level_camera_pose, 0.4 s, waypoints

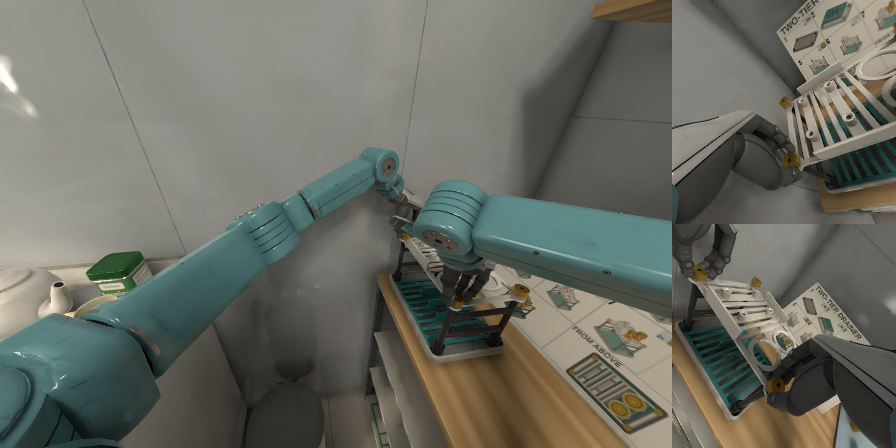R 225 319 297, 1 100 0, 90 -1 44, 20, tips 15 28 124, 24 63 126, 7 64 126. L 190 320 525, 0 100 0, -88 0 -48, 20, tips 15 -28 125, 25 -64 127, 6 -63 126. Base. Head 34 29. Camera 507, 0 49 87, 100 0 0
R556580324501600500590499544020t500500500i500500500m500500500 L547580381500600500412500452020t500500500i500500500m500500500 B500500500 E500500

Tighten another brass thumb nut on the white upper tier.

R556580324500600499539501592035t500493500i500508500m500508500 L547580381499600500466500406035t500506499i499493499m500493500
